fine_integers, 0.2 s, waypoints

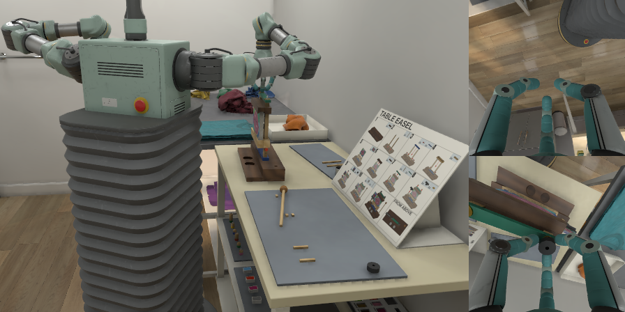R 504 -259 304, 0 0 -100, 95 31 0, 30, tips 0 -24 146, 20 12 146, -19 11 146. L 318 350 281, 0 0 -100, -71 -71 0, 29, tips 0 22 147, 19 -11 147, -20 -11 147. Base. Camera -1034 -665 571, 89 30 -33, 32 -95 2
50413,-25865,30351,18365,25442,-4,3033,0,-2362,14564,2027,1215,14637,-1925,1115,14646,31821,34987,28115,-29014,12018,17,2882,0,2228,14696,1943,-1107,14656,-1959,-1124,14651,0,0,0

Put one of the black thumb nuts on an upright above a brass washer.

50421,-25860,30397,18322,25467,8,3855,0,-2662,14664,2347,1355,14637,-2446,1367,14647,31804,34976,28126,-29012,12018,23,2897,0,2238,14695,1897,-1113,14651,-1910,-1131,14646,9,10,2
